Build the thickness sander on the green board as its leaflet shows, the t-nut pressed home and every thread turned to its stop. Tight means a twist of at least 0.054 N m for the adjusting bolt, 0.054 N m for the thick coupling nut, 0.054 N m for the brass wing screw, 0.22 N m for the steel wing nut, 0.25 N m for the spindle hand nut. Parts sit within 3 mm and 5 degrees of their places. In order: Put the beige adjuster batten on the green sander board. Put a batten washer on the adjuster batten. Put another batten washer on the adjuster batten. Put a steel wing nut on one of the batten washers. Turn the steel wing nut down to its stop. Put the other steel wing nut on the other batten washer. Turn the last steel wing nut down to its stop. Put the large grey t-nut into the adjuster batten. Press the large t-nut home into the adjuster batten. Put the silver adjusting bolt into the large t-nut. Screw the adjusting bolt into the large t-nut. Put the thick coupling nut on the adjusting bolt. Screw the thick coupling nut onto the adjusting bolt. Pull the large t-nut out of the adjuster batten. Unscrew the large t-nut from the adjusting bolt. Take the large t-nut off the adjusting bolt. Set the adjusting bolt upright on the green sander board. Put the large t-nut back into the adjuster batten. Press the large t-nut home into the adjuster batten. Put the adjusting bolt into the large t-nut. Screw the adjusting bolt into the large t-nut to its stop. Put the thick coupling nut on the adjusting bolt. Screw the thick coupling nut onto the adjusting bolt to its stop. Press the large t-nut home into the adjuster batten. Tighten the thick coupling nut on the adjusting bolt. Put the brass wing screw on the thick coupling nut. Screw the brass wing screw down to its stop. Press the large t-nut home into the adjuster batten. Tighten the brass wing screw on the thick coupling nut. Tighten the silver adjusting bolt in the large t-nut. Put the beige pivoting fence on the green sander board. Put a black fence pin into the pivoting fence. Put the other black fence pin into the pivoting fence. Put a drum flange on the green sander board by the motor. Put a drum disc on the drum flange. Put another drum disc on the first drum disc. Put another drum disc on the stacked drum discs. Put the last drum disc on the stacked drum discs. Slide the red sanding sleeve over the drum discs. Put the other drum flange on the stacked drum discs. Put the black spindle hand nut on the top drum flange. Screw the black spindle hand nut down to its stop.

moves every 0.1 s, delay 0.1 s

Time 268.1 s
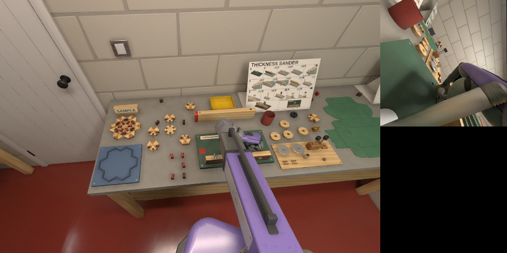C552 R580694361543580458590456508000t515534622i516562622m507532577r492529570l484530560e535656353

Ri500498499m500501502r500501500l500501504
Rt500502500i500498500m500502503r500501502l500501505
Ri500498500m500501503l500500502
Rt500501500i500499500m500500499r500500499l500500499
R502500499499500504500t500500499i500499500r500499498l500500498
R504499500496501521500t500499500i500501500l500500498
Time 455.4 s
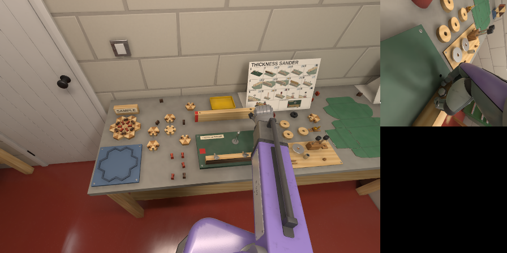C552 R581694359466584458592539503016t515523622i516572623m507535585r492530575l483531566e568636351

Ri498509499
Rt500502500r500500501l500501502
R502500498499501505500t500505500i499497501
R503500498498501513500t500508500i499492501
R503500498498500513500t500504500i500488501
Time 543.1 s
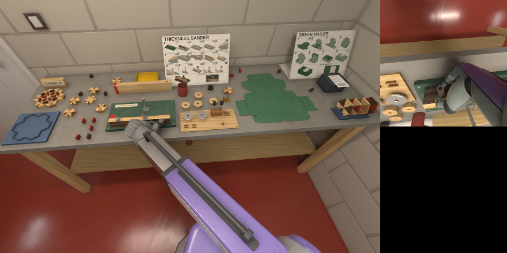C552 R456682395552526582459591497011t515526622i515568623m506536587r492531578l482533570e455639339

Ri500502500
Rt500502500i500503501
Rt500505500i500500501
hold
Rt500505500i500497500
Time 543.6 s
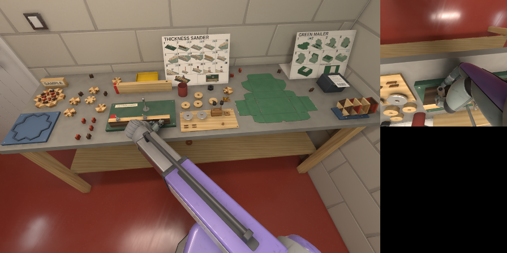C552 R456683395552525581459591497007t515529622i516566623m506536587r492531578l482533570e455639339

Rt500504500i500496499
Rt500503499i500496499m500500499r500500499l501500500
R501499500500500503500t501505498i501495499m500498496r500499496l501499497
R502497500498500520500l501499496
R504496500496500538500m500498496r500499496l501499496
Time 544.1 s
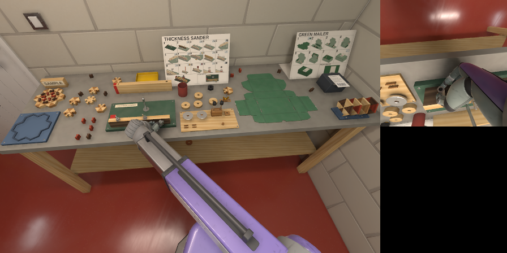C552 R456683395551527581456590497001t515532621i516562622m506535585r492531576l482532569e455639339

R506495499495499549500t500505499m500498496r500499496l501499496
R506495500495499551500m501498496r500499496l501499496
R506496500496499547500i500498500m501499496r500499496
R506497501497500543500t502506498r500499496l501500498
R506499500497500541500m500500497
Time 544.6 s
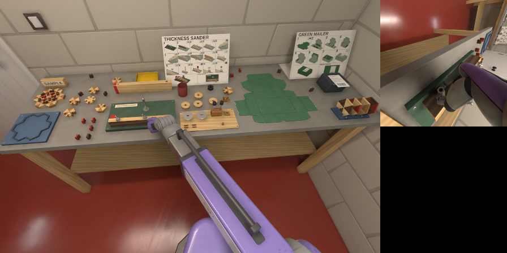C552 R456683395514561578406533492000t514532622i516561622m507533579r492529571l483531563e484635339

R506499501496500540500t502507498i500496499r500500497
R506500501497500539500t503507498m500500498
R506501501497500540500t503508498i501495499
R506501500497500543500t503507499
R505501501497500543500
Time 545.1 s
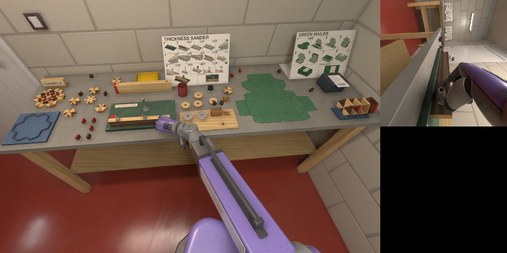C552 R457683395471561574406465492000t514533621i516562622m507533576r492529569l483531561e505649340

R505501501497500541500
R504501501498500532500
R503500501500500518500
hold
R501499500t500505498i500496499
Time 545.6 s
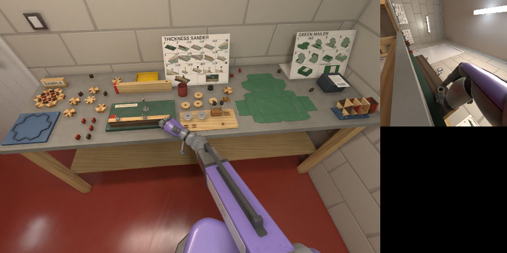C552 R457682395445541572436424494000t516533622i516561622m507533576r492529569l483531561e512670342

Rm500501501r499501499l500500501
Rt500504499i500497500r499500500
Rt500501500i500499500m500500501r499500500
Rt500499500i501500500m500499499r501500500l501500500
hold
R500499500500500498500t500499500i500501500
R498498499501500482500t500499500
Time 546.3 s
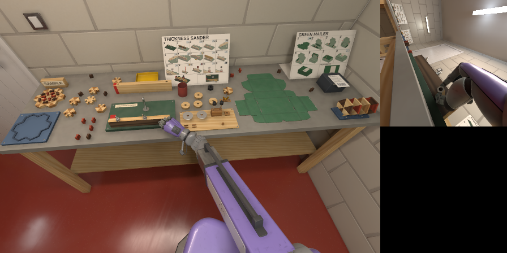C552 R457682395445541572436424494001t516532622i517563622m507533576r493529569l483531561e512670342

R496497498503500464500t500497500i499503500
R497496497504500456500t500494500i499506501m500501503r499500502l500500502
R498497498504500457500t499495500r499500503l499501506
R498497499504500459500m500501503
R497497499504501460500m499501503r499501503l500501505
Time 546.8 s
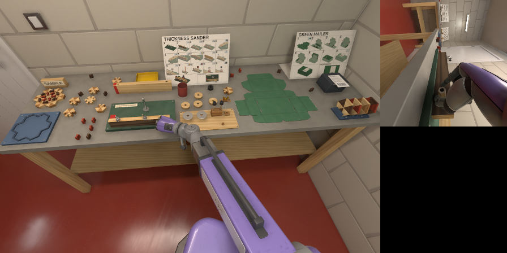C552 R456683395476562575404474491009t516526622i515569623m507533578r492529572l482531565e506651340

R497498499504501461500m499501503r499501503l500501504
R496499499503500461500m500501503r500501503
R496500499503500459500m500501503r500501503
R497501499504501456500m500501503l501501502
R497502499504501453500m500502505
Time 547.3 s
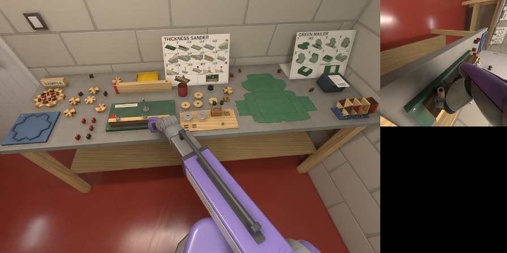C552 R456682395519558579409542491011t515526622i515569623m507535583r492531577l482532569e486636339

R497503499504502452500
R498503499504502456500l500500501
R499502498504501465500
R500502498502501480500
hold
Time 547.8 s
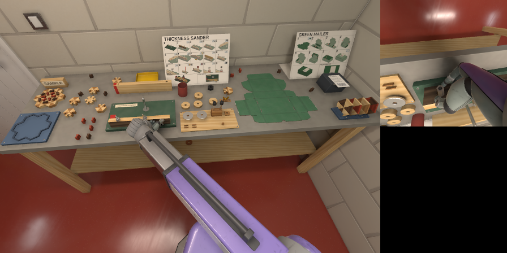C552 R455682395551526582457590498012t515526622i515568623m507537587r492531578l482532570e457638339

R502501499
R502501499499500500500
Ri500503500
R501500500t500502500i500499500
Rt499505500i500496500
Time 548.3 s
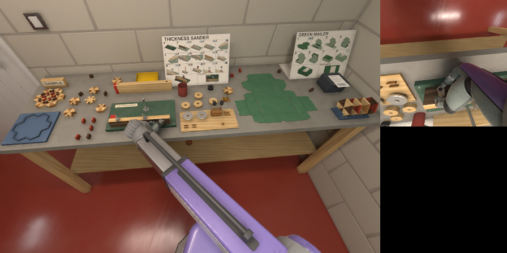C552 R455683395552525581460591497011t515526622i515567623m507537587r492531578l482532571e455639339

R501500500t500506500i501495500
Rt500505500
Rt500503499
Rt500506498i500494499m500499496r500499497l501500498
R501499499500500501500m500498496r500499496l502499496
R502498500498500516500t501506499i501494499m500498496r500499496
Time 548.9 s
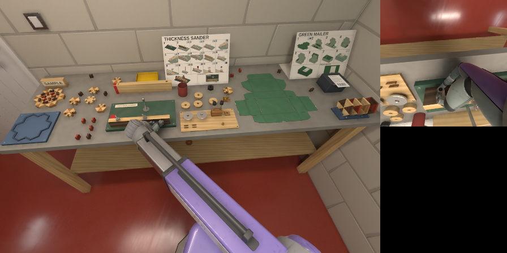C552 R456683395552526581460591497001t515532622i516561622m507536585r492531577l482532569e455639339

R503496500497500535500i501494499m500498496r500499496l501499496
R505495499496499547500i501496499m500498496r500499496l501500497
R506495499495499551500t500505499i500498500m500499496r500499496l501500497
R506496500495499548500t501504499i500499500r500500497
R506497501496500544500m500501500l500500501
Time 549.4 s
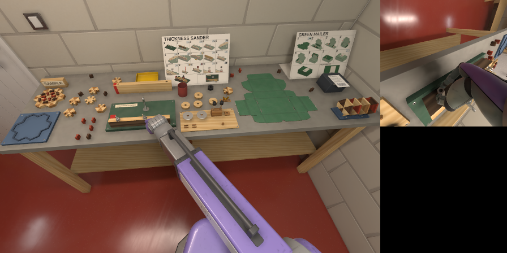C552 R456683395524557579413548492000t514531622i516560622m507533579r492529572l483531563e476634339

R506498501497500540500t502503499i499500500m500501502r500500501l500501503
R507499501497500540500m500501503
R507500501497500539500t502503499m500501503r499501502l500501503
R506501501497500540500m500501503r499501502l500501503
R505501501497500542500t501505498i500497499
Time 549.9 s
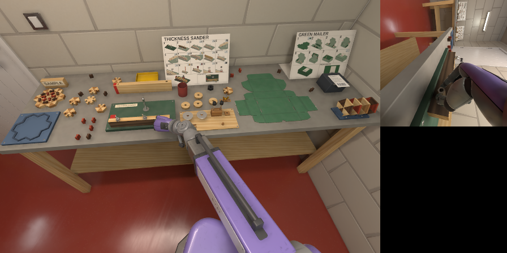C552 R456683395482564575402482492001t515532622i516562622m507535582r492530574l482532566e501644339

R506500501497500544500t502507498i501494499m500499498r500499498l501500500
R506500501497500542500m500499496r500499496l501499497
R505501501498500535500m500498496
R503500501499500520500t500506498m500499496r500499496l501500497
Rt499505498i500496499r500500496
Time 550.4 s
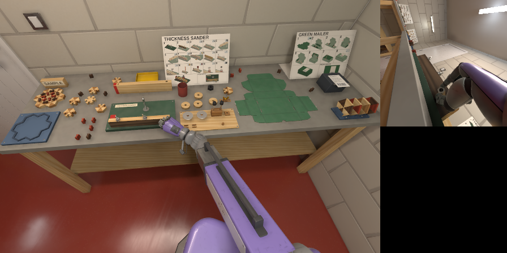C552 R457683395446543572434425494000t516532622i516561622m507534579r491530572l482531564e511667341

R502499500t499504499i500497499
Rt499504499m500500501r500500499l501500501
Ri500498499
R501499500t500501500i500499500m500500501l500500501
Rt500499500m500500499l500500499
Ri500499500
Rt500499500i500501500
R499499499501500486500t500499500
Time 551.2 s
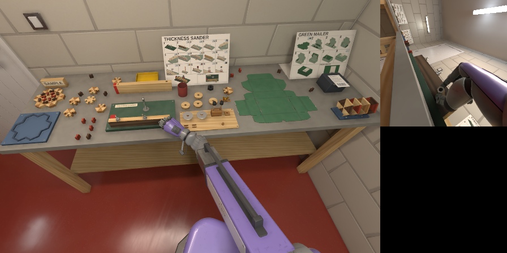C552 R457682395445542572436424494001t515531622i516562622m507533577r492529570l482531562e512670342

R497498498503500467500t500497500i499502500
R496496498504500456500t500494500i499506501m500500502r500500501l500500502
R497496499504500456500t500495500m500501505r500501503
R497497499504500459500t500498500m500501503r500502504l500501502
R497497499504500461500m500501503r500502504l500501502
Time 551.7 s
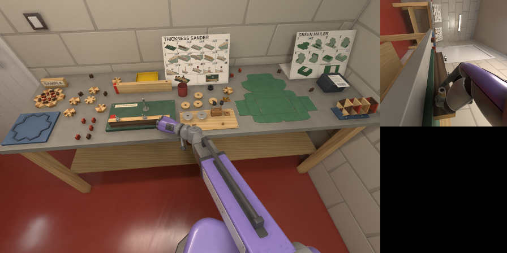C552 R456683395471560574407465492009t515526622i515568623m507533579r492530571l482531563e506652340

R497498499504501462500m500501503r500501505l500501506
R497499499504501460500m500501505
R497500499504501459500m500501503l500501505
R497500499503501457500m499501503
R497502499504501453500
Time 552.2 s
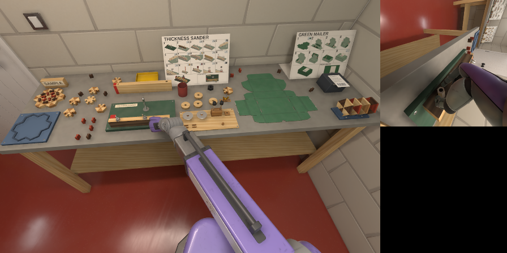C552 R456683395513560579406532492010t515526622i515569623m507535585r492531577l482532569e487636339

R497503499504501451500m500501501
R497503499504501455500
R498502498503501463500
R500502498502501478500
R502502498500501491500i500501500
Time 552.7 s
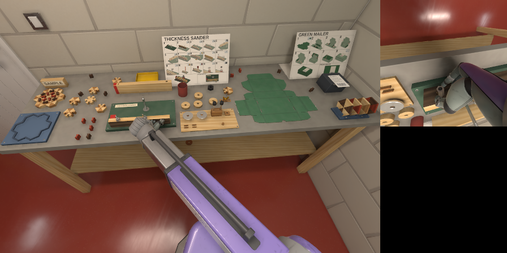C552 R455682395549530582452588497011t515526622i515568623m506536586r492531578l482533570e458637339

hold
Ri500502500
Ri500501500
Rt500504500i501497500
R501500500t500505500i501496500
Ri500497500
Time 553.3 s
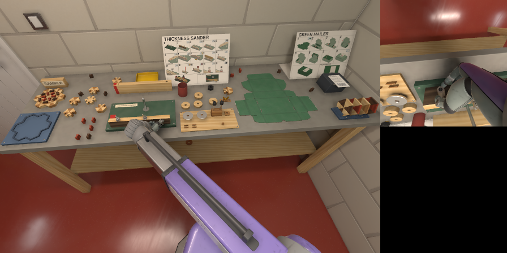C552 R456683395552526581459591497009t515527622i515566623m507536586r492531578l482533570e455639339

Rt500504500i500497500
Rt500505499i500496499m500500499r500500499l501500500
Rt500506498i501494499m500498496r500499496l501499497
R501498500499500512500t500506498m500498496l501499496
R503496500497500531500m500498496r500499496l501499496
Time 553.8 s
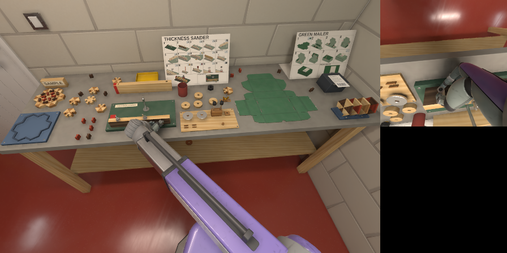C552 R456683395552526581459591497001t515532622i516561622m507535584r492531576l482532568e455639339

R505495499496500546500m500498496r500499496l501499496
R506495499495499551500m500499496r500499496l501500496
R506496500496499549500t501506498m500499496r500499496l501500497
R506497501496500544500t502506499i500498500m500500497r500499496
R506498500497500541500t502504499i499500500m500500499r500500498l501500501
